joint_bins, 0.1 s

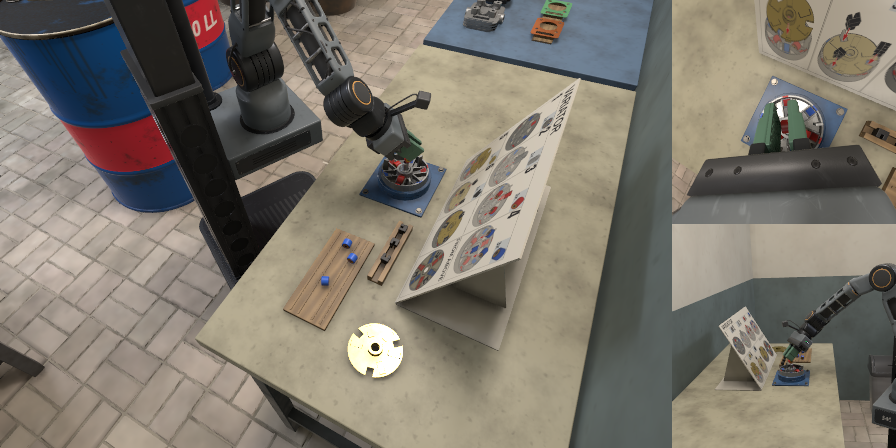R joints 86 15 114 62 43 76, 208 -459 103, 63 -31 -71, -45 -89 0, 13. Torso joints 346. Base. Camera -248 -947 706, 28 54 -79, 85 -53 -5

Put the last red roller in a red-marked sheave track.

125 132 127 132 125 125 0 128 128 128 128
